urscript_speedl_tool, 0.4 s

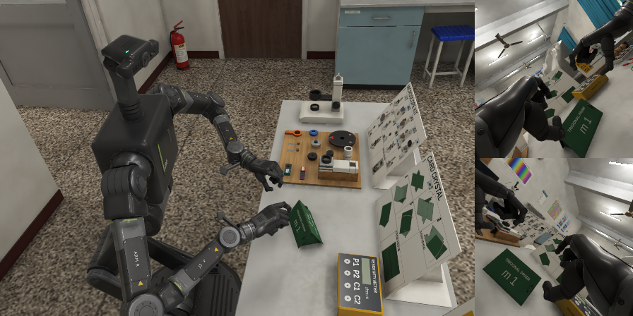R 65 956 845, 61 71 36, 61 -71 35, 41, tips 15 9 117, 15 85 118, 6 43 74, -10 40 66, -21 39 60. L 59 964 998, 53 70 -48, -51 72 47, 25, tips 17 -19 106, 16 -75 107, 7 -43 74, -10 -40 66, -21 -39 59. Base. Camera 1119, -6 63 78, 100 9 0

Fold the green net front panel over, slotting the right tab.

halt
